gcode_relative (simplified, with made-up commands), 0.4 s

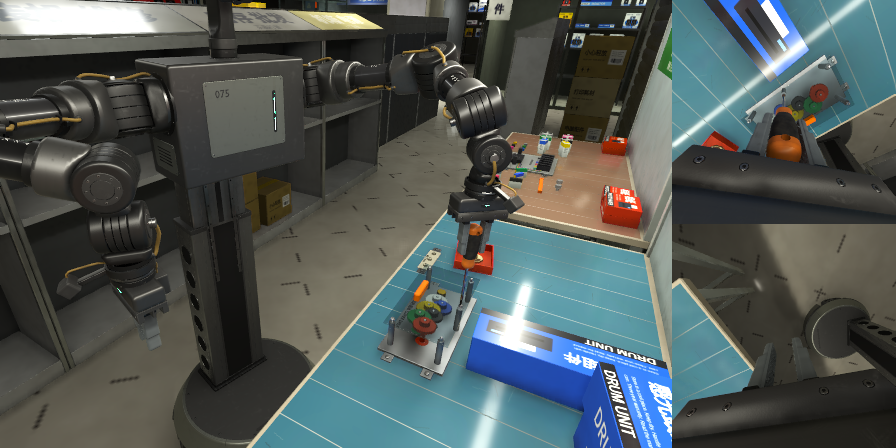R 391 -390 181, 0 0 -100, -100 0 0, 24. L 650 197 234, 1 -1 -100, -55 -84 0, 32. Base. Camera 979 -535 661, -64 63 -45, 70 72 2

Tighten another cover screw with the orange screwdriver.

T2 G91 G1 X-1.0 Y0.4 Z-4.4 A0.0 B-0.1 C-22.6 S1.3
